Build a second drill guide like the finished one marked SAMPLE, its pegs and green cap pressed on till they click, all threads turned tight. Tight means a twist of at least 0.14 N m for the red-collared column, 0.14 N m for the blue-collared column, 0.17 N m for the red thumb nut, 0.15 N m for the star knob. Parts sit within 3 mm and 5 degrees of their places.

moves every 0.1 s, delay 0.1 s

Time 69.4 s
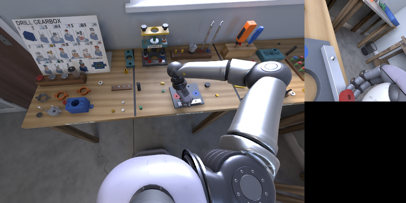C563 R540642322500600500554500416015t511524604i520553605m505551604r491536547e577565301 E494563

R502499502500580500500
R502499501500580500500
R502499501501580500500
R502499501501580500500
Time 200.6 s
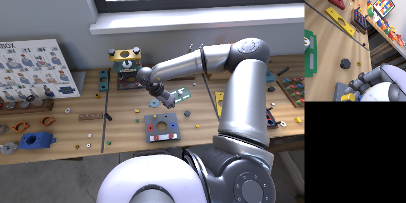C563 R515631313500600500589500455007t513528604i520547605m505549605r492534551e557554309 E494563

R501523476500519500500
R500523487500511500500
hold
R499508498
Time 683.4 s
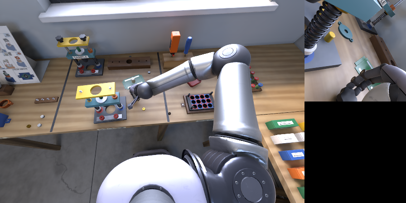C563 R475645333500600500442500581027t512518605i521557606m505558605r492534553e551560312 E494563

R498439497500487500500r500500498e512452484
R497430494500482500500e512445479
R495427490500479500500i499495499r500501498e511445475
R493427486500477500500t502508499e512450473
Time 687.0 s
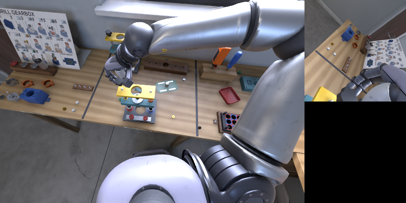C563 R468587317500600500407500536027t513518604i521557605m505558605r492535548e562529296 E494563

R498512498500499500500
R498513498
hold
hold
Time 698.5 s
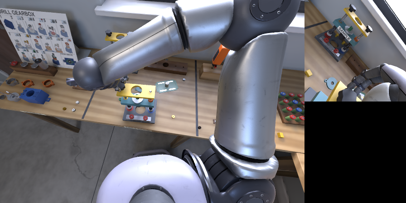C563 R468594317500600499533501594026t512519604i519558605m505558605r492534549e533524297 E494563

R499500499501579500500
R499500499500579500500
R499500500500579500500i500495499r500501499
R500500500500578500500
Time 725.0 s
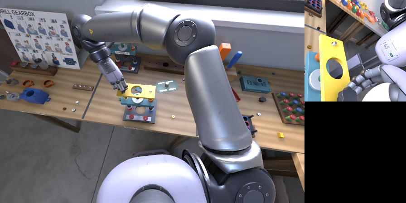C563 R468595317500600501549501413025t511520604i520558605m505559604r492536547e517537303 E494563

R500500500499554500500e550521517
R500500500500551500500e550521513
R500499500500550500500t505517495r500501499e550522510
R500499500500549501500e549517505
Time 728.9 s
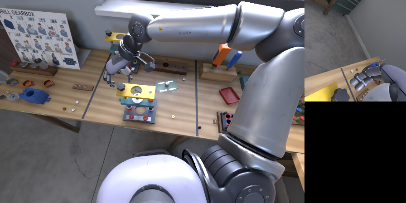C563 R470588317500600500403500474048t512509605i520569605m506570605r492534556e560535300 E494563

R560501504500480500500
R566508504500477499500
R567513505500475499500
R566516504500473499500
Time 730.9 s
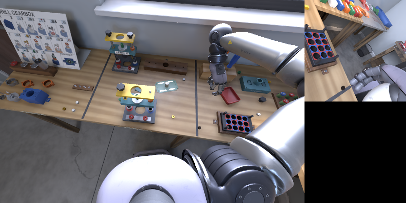C563 R567609325499600500527500404048t512509605i520569605m506570605r492534556e591551284 E494563

R562517505501467499500e505485484
R562517505501467498500e504485484
R564516505501467498500e506489483
R564516505500468498500
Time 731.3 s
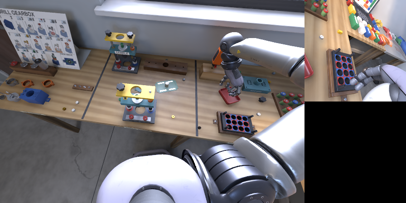C563 R583614326499600500555501416048t512509605i520569605m506570605r492534556e593547279 E494563

R565516505500469499500
R566517506501470499500
R567518506501471499500e519524475
R568518506501472499500
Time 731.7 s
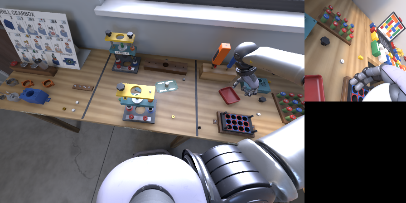C563 R606621328499600500582501443048t512509605i520569605m506570605r492534556e597548273 E494563

R569519506501473498500
R569519506501475498500
R566518505501478498500
R560515505500482498500
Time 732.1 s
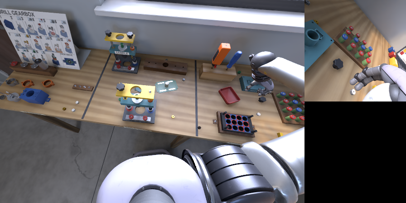C563 R628627330499600500595501469048t512509605i520569605m506570605r492534556e602556266 E494563

R543510503500488498500
R525504503
R510500502501497499500
hold
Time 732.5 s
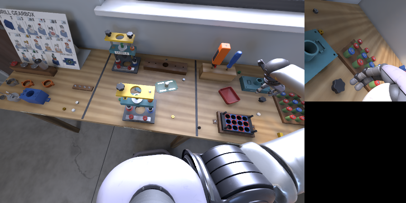C563 R643632331500600499599500484048t512509605i520569605m506570605r492534556e602559266 E494563

hold
hold
B500499500
B498491501
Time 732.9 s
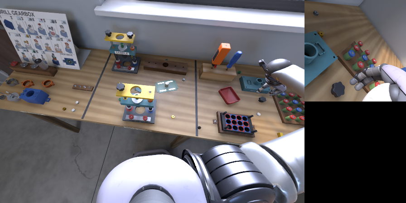C563 R644632331500600500599500485048t512509605i520569605m506570605r492534556e602559266 E494563

B495480502
B493473502
B494477502
hold
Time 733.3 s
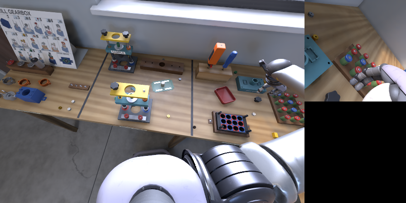C563 R644632331500600500599500485048t512509605i520569605m506570605r492534556e600559267 E494563

hold
hold
hold
hold
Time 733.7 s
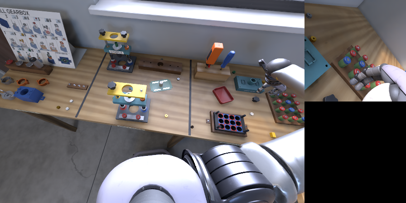C563 R644631332501600500599499485048t512509605i520569605m506570605r492534556e603559266 E494563

hold
hold
hold
hold
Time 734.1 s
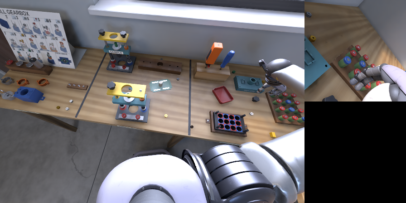C563 R644632332500600500599500485048t512509605i520569605m506570605r492534556e602559266 E494563

hold
R500505498
R500509497
R500509497
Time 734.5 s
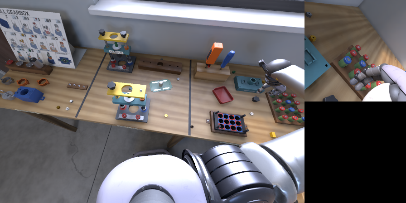C563 R644632331500600500599500485048t512509605i520569605m506570605r492534556e602559266 E494563

hold
hold
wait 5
R498499500
hold
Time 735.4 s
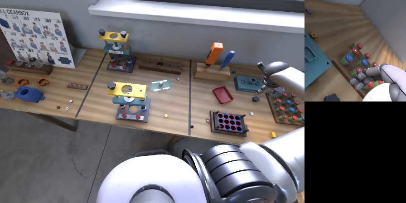C563 R644634331500600500599500485048t512509605i520569605m506570605r492534556e602560267 E494563

hold
hold
hold
R499507499
R500516499
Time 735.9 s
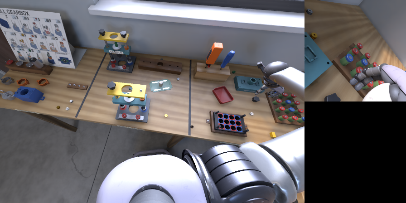C563 R644635331500600500599500485048t512509605i520569605m506570605r492534556e602560267 E494563

R501525499
R501529500
R500526500
R499521500
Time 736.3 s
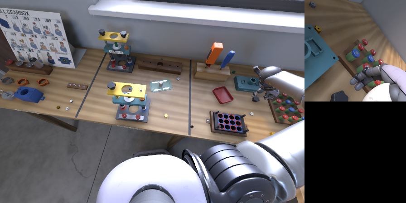C563 R645642331500600500599500485048t512509605i520569605m506570605r492534556e601560270 E494563

R499513499
hold
hold
hold
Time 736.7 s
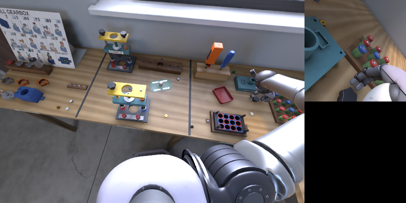C563 R645647331500600500599500485048t512509605i520569605m506570605r492534556e600562273 E494563

hold
Rt500504500i500496500m500496501
R499499500t500505500i500495500
Rt500505500i500495500m500495500
Rt500504500i500495500m500495500
Rt500504500i500495500m500494500
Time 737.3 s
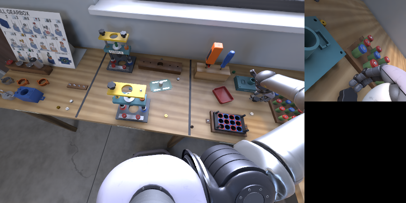C563 R645647331500600500599500485040t513513605i520565605m506566606r492534556e600562274 E494563

Rt500504500i500495500m500495500
Rt500504500i500495500m500495500
Rt500504500i500495500m500494500
Rt500504500i500494500
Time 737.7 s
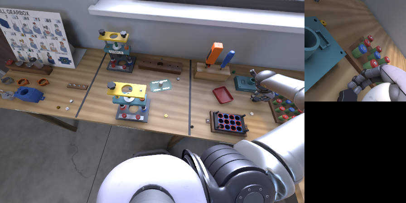C563 R645647331500600500599500485030t513517605i520559605m505560605r492534556e599562274 E494563

Rt500502500i500499500m500499500
Rt500507499i500498499m500498499r500500499
Rt501509498m500498498r500500497
R499497499t501510498i499495499m500495498
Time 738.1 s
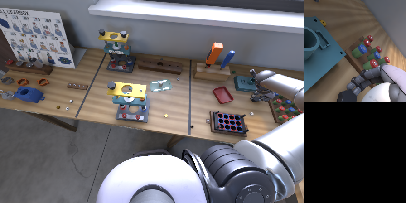C563 R645647331500600500599500485028t513517605i520557606m506558606r492534555e600562274 E494563

R497488499
R494476500r500500498
R481468502r500500498
R467464504500499500500
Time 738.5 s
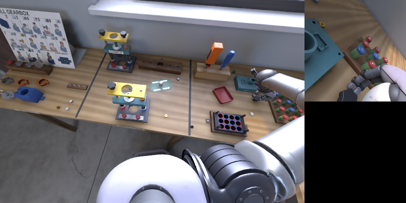C563 R644644331500600500599500485026t513519605i520557606m506558605r492534552e600561272 E494563

R449463507500497500500r500500498
R435464509500495500500
R427466510500492500500
R423468511500490500500r500501498
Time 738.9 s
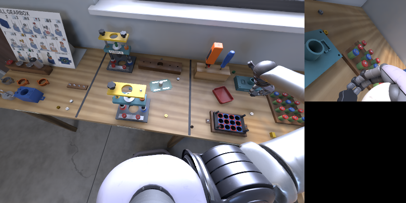C563 R631633333500600500599500488026t513519605i520557606m506557605r492534550e602558266 E494563

R422470511500488500500
R422472511499485500500
R423473509499482500500e488478513
R424474508499479500500
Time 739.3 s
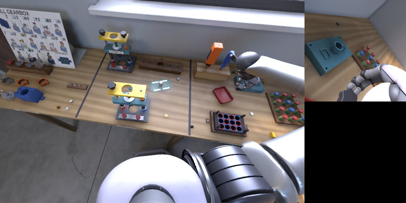C563 R607623337500600501600500500026t513519605i520557606m506557605r492535548e599550268 E494563

R426475506500477501500
R428475504500474501500
R431476501500471501500
R433476498500469500500
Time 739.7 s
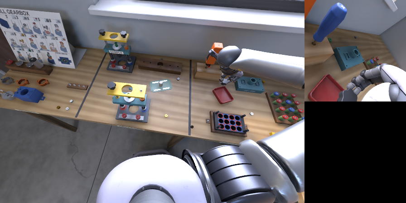C563 R584616339500600500597500524026t513519605i520557606m506557605r492535548e595543272 E494563

R435477495500467500500
R437477494500465500500
R440478492500463500500e495490497
R442479490499462500500e498493496
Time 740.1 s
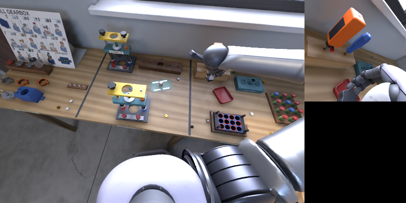C563 R563608339500600500583499556026t513519605i520557606m506557605r492535548e592537273 E494563

R444480489500461500500
R445480487500460501500
R447481486500460501500e505505496
R449481485500459500500e507509497
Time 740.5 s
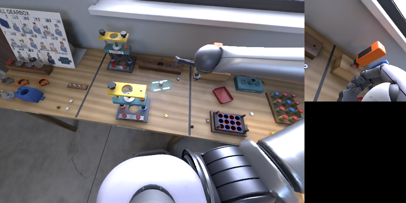C563 R545602335500600500552500585026t513519605i520557606m506557605r492535548e591535272 E494563

R450482484500458500500e509515500
R451482483500458500500e506512501
R452482483500457500500
R452482483500457500500
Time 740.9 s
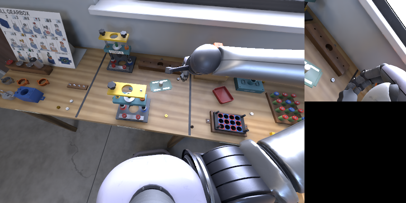C563 R529596331500600500509500600026t513519605i520557606m506557605r492535548e593538272 E494563

R452482483500457500500
R451482482500457501500
R450483482500458501500
R449483482500458501500
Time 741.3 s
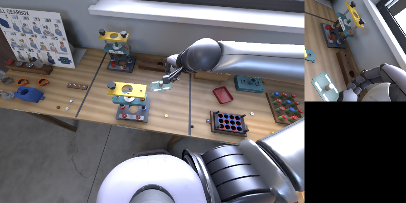C563 R514590325501600500462500593026t513519605i520557606m506557605r492535548e591536273 E494563

R448485482500459500500
R447487482500461500500
R451493483500467500500
R458500485500474501500
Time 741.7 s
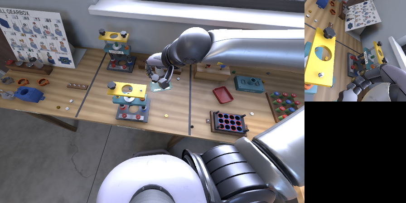C563 R498586319501600500426500567026t513519605i520557606m506557605r492535548e585532278 E494563

R471511489500482501500
R483519493500489501500
R492517496
R497511498
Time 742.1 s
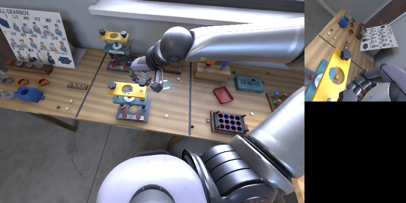C563 R488588316500600500412500547026t513519605i520557606m506557605r492535548e579531285 E494563

hold
hold
hold
R499500500
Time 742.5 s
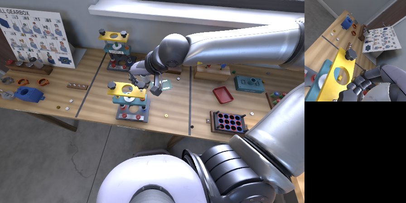C563 R487590315500600500411500546026t513519605i520557606m506557605r492535548e579532286 E494563

hold
hold
R499500500
hold
R499500500
R499500500
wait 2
R498502499
R496504499499500500500
R496506498
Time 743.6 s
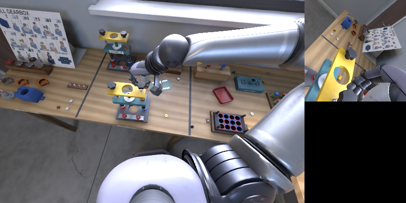C563 R487591315500600500411500546026t513519605i520557606m506557605r492535548e579532286 E494563

R496507499
R498508499
R498508499
hold
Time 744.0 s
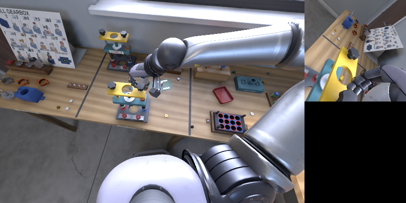C563 R486593315500600499411500546026t513519605i520557606m506557605r492535548e578532287 E494563

hold
Rt500509499i500495499m499496500r500501500
hold
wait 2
R499501500500514499500t500511497m500496498
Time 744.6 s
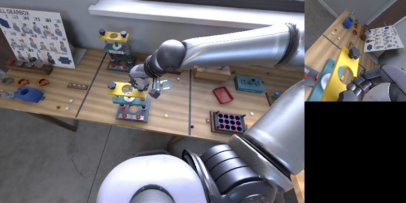C563 R486594315499600500411500546026t512518605i520556606m505557606r492536548e577532288 E494563

R499502501500529499500t501515496i499494498m500494497
R499502501500546499500i499493498r500500499
R499501502500556500500
R500501502501565500500
